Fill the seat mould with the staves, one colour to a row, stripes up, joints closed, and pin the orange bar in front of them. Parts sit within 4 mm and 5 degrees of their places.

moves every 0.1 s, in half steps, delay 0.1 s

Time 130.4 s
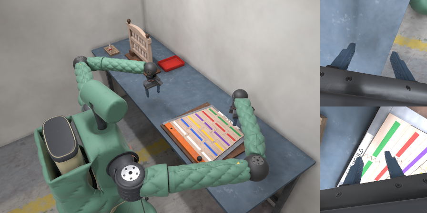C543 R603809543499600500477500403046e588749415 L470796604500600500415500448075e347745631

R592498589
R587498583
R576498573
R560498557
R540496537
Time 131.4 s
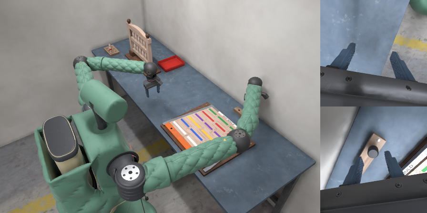C543 R630809569500600500477500403046e577749453 L470796603500600500415500448075e347745631

hold
R498496498
R498496500
hold
hold
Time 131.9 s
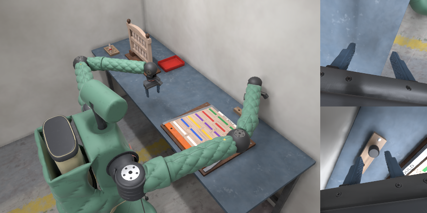C543 R630809570500600500477500403046e577749453 L470796604500600500415500448075e347745631

hold
R496520496
R496542498
R498550498
R498542498500500500468
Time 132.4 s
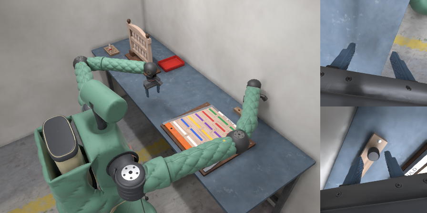C543 R629815570500600500477500403046e577751453 L470796604500600500415500448075e347745631

R498524496
R498504496
hold
R498492498
R498474498
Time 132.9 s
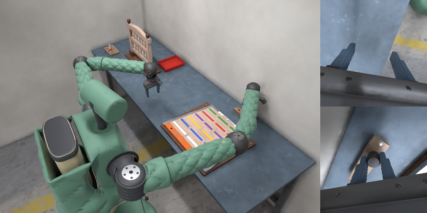C543 R629820570500600500477500403026e577754454 L470796604500600500415500448075e347745631

R496448498
R487424494
R467418490
R427442483
R390478475500500500500
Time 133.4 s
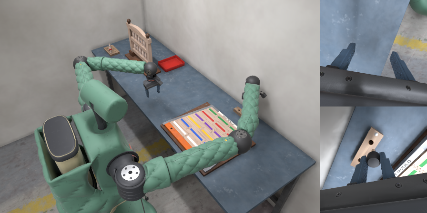C543 R625805569500600500477500403026e578747451 L470796604500600500415500448075e347745631

R371500471e515502455 Le510506503
R370500473
R368500472
R366500472
R368500472
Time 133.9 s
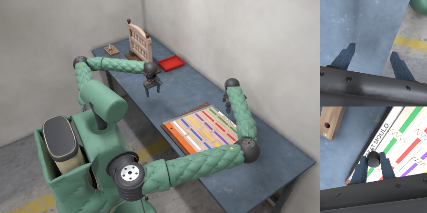C543 R591804562501600500477501403026e584745436 L470796604500600500415500448075e347745631

R371500471
R369500470
R368500472
R368500472
R370500473
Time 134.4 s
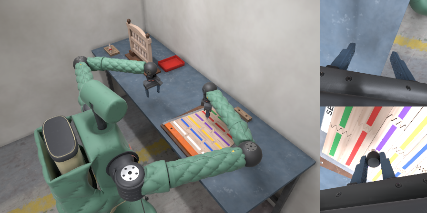C543 R556805555501600500477501403026e585746431 L470796604500600500415500448075e347745632

R368500472
R368500472
R368502472
R376504473e487506543
R382506474
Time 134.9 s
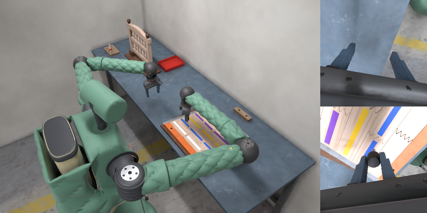C543 R522806548501600500477500403026e583747437 L470796604500600500415500448075e347745632

R394504477
R416504482
R441502485
R469500490
hold
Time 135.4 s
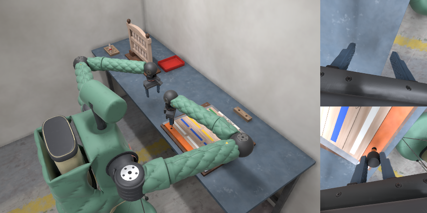C543 R499807544500600500477500403026e580748446 L470796604500600500415500448075e347745632

hold
hold
hold
hold
R500510500
R500524502500500502500
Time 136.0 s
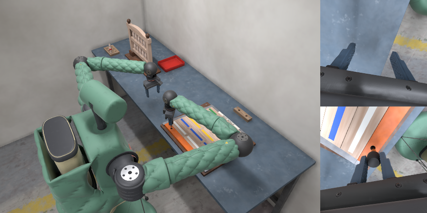C543 R499807544500600500477500403026e580749447 L470796604500600500415500448075e347745632

R500526500
R500520498
R498524498
R498528498
R500530498
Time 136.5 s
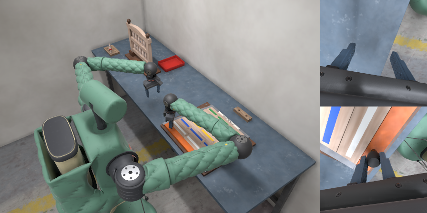C543 R499815544499600500477500403026e580753447 L470796604500600500415500448075e347745632

R500526498
R498518498
R498508498502500498516
R500500498
R500498498500500500500
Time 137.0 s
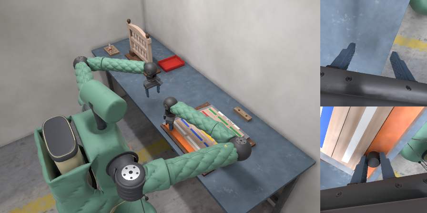C543 R499820544500600500477500403026e579757447 L470796604500600500415500448075e347745632

hold
R498494498
R498470498
R498442498
R500410498
